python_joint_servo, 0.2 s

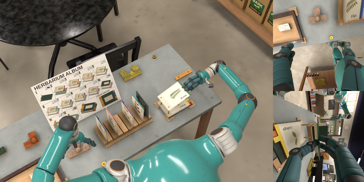R joints 60 67 -40 62 -23 98 79, 489 -269 118, -24 96 -12, -3 12 99, 0, tips 0 -7 144, 12 7 146, -12 7 146. L joints 90 130 -45 136 -53 92 -53, 271 364 243, -1 1 -100, 0 -100 -1, 126, tips 0 75 145, 12 -74 147, -12 -74 147. Torso joints 412. Base. Camera -402 269 1620, 53 -15 -83, -32 -95 -3
right.servo_j([1.053, 1.164, -0.691, 1.087, -0.399, 1.709, 1.374])
right.gripper.move(0.000)
right.move_thumb(0.000, -0.007, 0.144)
right.move_index(0.012, 0.007, 0.146)
right.move_middle(-0.012, 0.007, 0.146)
left.servo_j([1.575, 2.268, -0.781, 2.381, -0.931, 1.604, -0.923])
left.gripper.move(0.126)
left.move_thumb(0.000, 0.075, 0.145)
left.move_index(0.012, -0.074, 0.147)
left.move_middle(-0.012, -0.074, 0.147)
torso.move(0.412)
base.move(0.000, 0.000, 0.000)

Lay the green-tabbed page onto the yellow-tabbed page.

right.servo_j([1.047, 1.103, -0.703, 0.988, -0.405, 1.763, 1.313])
right.move_thumb(0.000, 0.010, 0.135)
right.move_index(0.012, -0.008, 0.139)
right.move_middle(-0.012, -0.009, 0.138)
